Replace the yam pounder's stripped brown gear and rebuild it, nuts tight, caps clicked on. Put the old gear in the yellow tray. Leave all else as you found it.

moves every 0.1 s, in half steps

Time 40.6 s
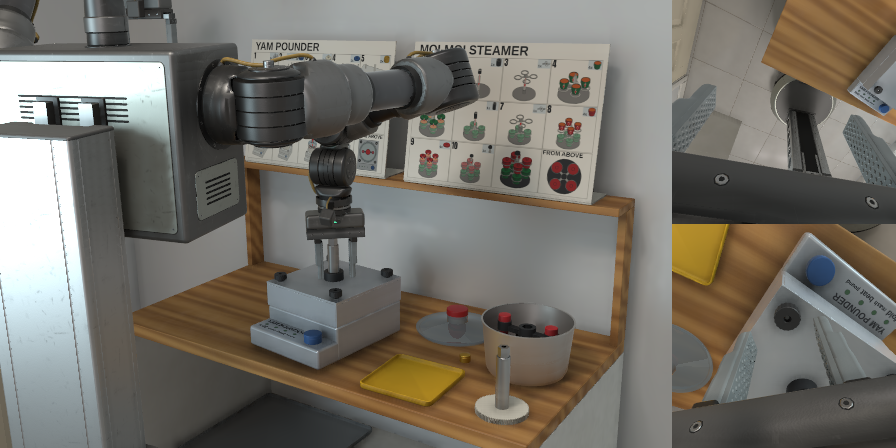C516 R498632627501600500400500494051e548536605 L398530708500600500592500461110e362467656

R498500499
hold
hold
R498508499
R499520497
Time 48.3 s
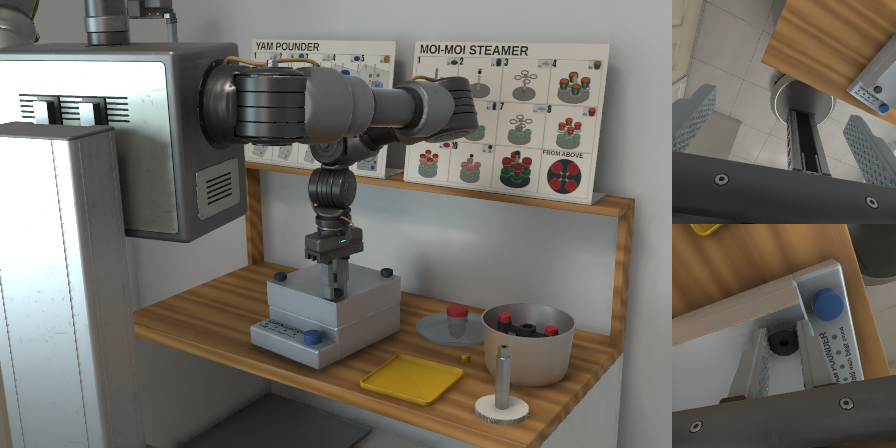C516 R498642626500600500427500432024e548548603 L398530708500600500592500461110e362467656

R500500500500406500500
R500500500500388500500
R500500500500384500500
R500500500500382500500
R501500498500382500500e496488505
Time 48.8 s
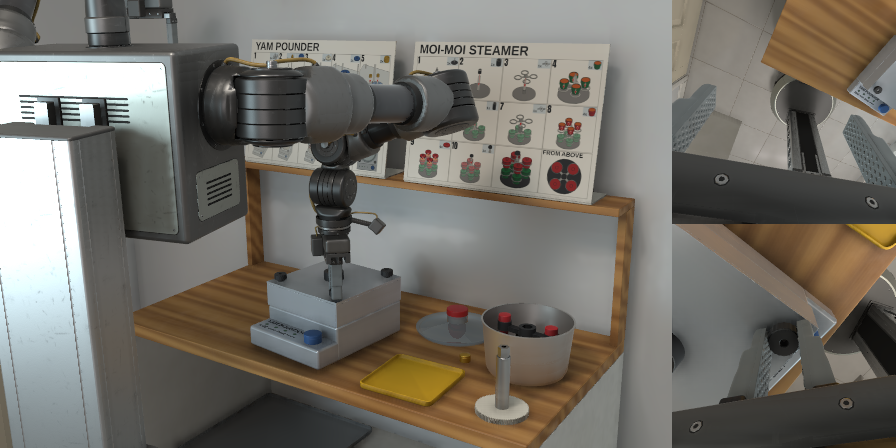C516 R498642626500600501524501403024e548546604 L398530708500600500592500461110e362467656

R501500498498382499500
R501500498500384500500
R501500498500386500500e496488505
R501500498500384500500
R501500498500384500500
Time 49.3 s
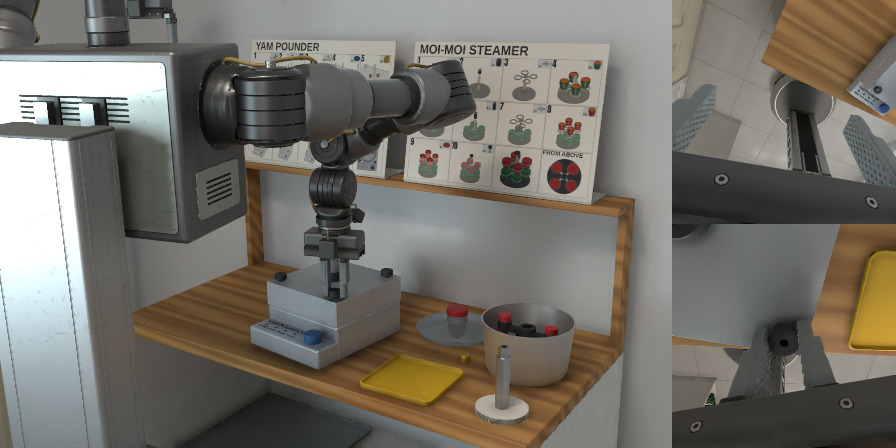C516 R498641626500600500597500477024e547542606 L398530708500600500592500461110e362467656

R501500498500384500500e496488505
R501500498500384500500
R501500498500384500500
R501500498500382500500e493484508
R501500498500382500500
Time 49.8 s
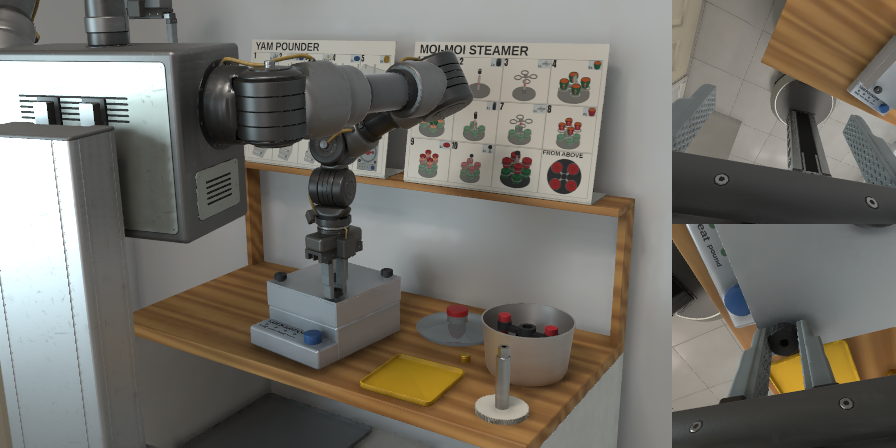C516 R498641626500600500572500569024e545539608 L398530708500600500592500461110e362467656

R501500498500384500500
R501500498500384500500
R503500499500382500500e493484508
R503500499500382500500
R503500499500382500500
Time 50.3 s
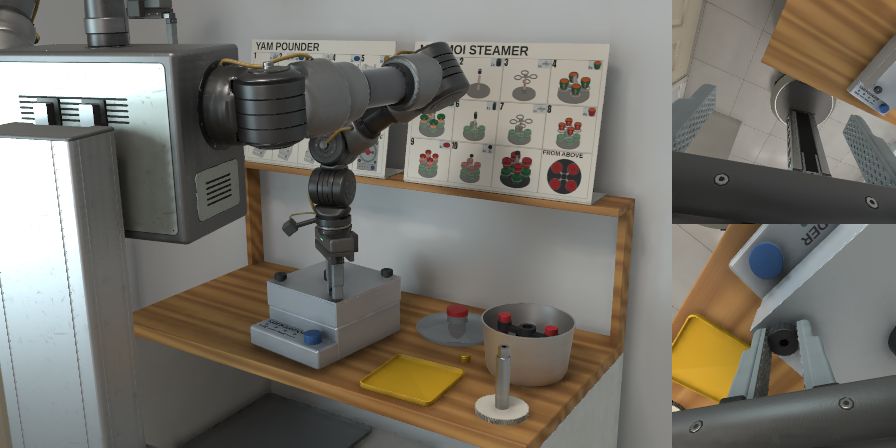C516 R498641626500600500461500592024e544535609 L398530708500600500592500461110e362467656

R503500499500392500511
R503500499500432500500
R503500499500476500500
hold
hold
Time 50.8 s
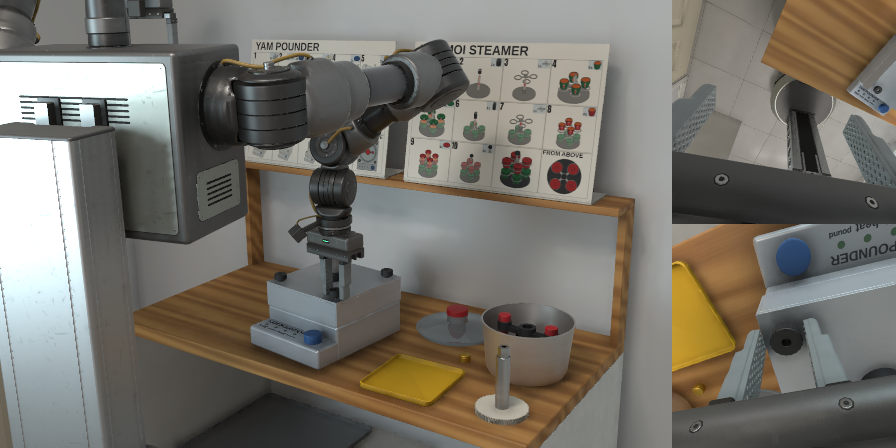C516 R498641626500600500427500568035e543534609 L398530708500600500592500461110e362467656

hold
R497498501
hold
hold
R500500500500548500500
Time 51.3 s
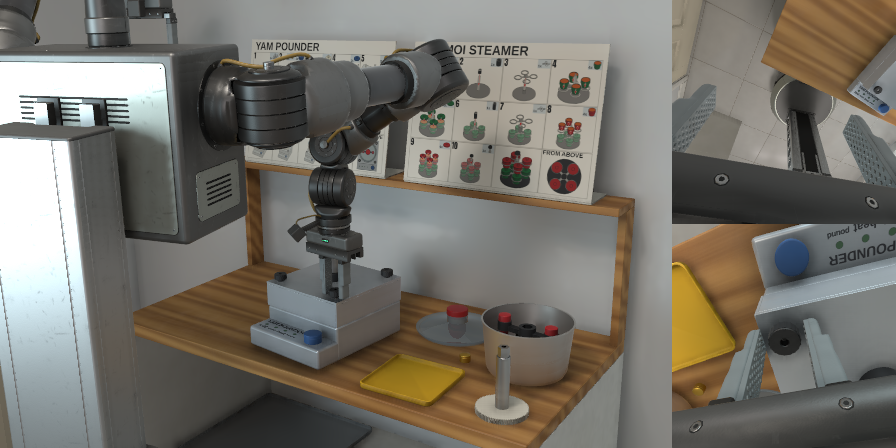C516 R498641626500600500427500569035e543534610 L398530708500600500592500461110e362467656

R500500500500598500500e504506495
R502500501500616500500
R500500500500616500500
R498500499500616500500
R501500498501618498500e501510498
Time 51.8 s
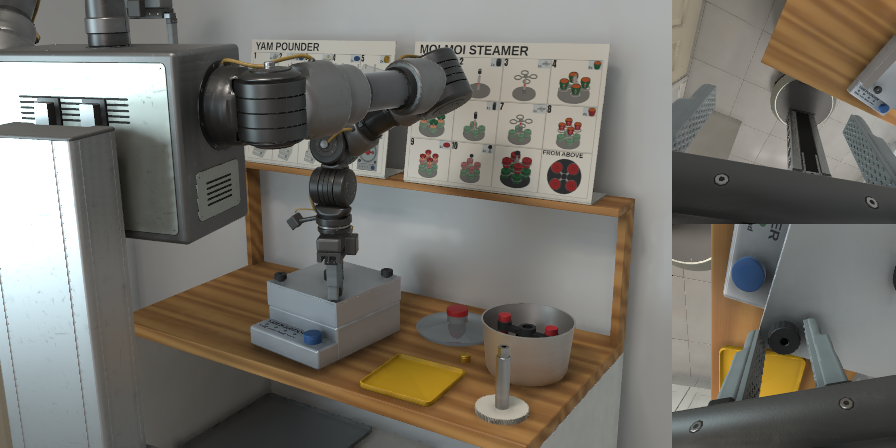C516 R498641626500600500531500595035e545537608 L398530708500600500592500461110e362467656

R500500500501618498500
R500500500500618500500
R500500500500616500500
R501500498500616500500e504510495
R499502497500616500500
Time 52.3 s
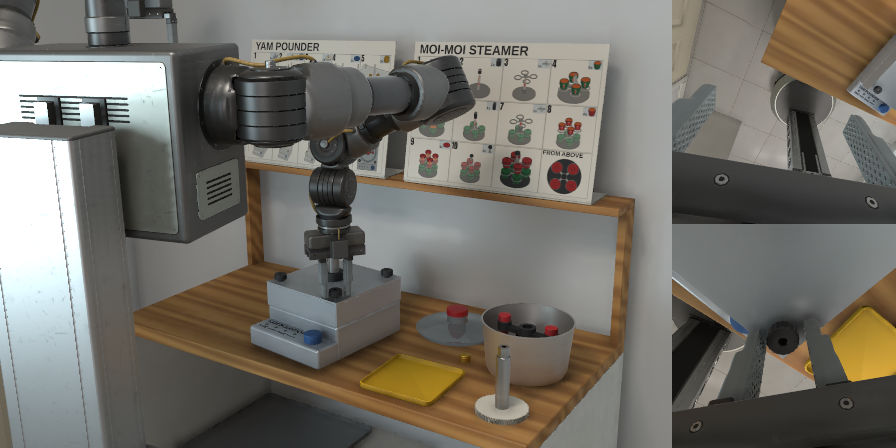C516 R498641626500600500599500515035e546540607 L398530708500600500592500461110e362467656

R498500499500616500500
R500500500500618500500e504510495
R500500500500618500500
R500500500500616500500
R500500500500614500500e501510496
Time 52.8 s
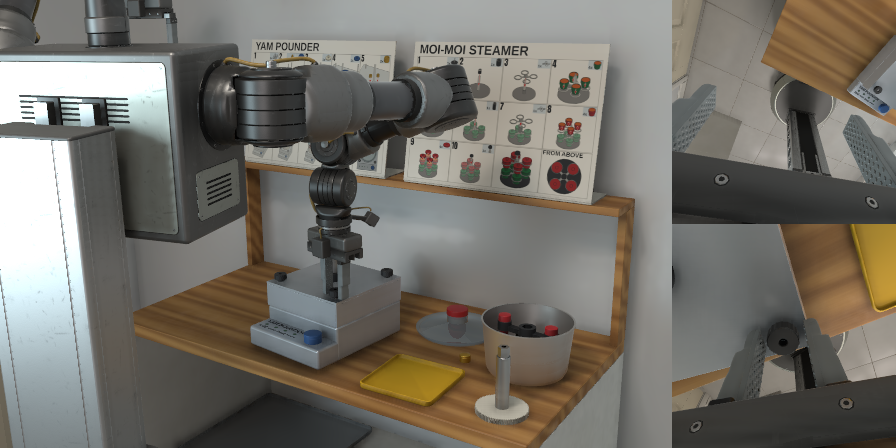C516 R498641626499600500558500419035e547544605 L398530708500600500592500461110e362467656

R500500500500618500500
R500500500500616500500
R500500500500616500500e498508499
R500500500500616500500
R500498500500616500500
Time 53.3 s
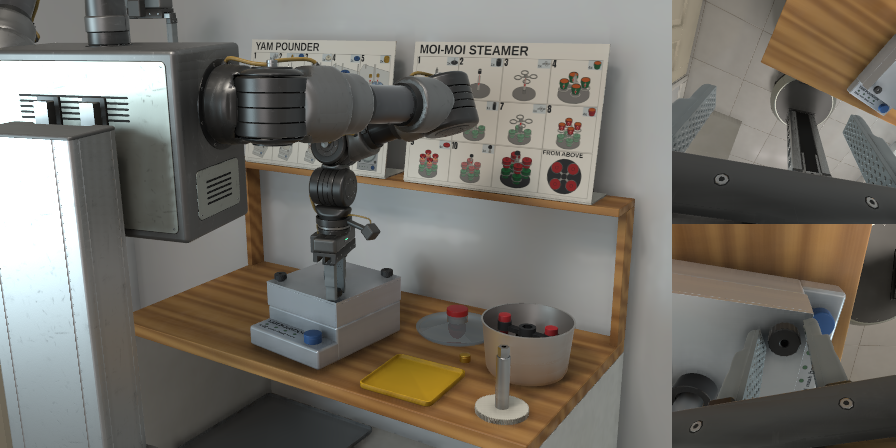C516 R498641626500600501455500411035e548546604 L398530708500600500592500461110e362467656

R500500500498608499466
R498500499498570499500
R498500499500526500500
hold
R500500500
hold
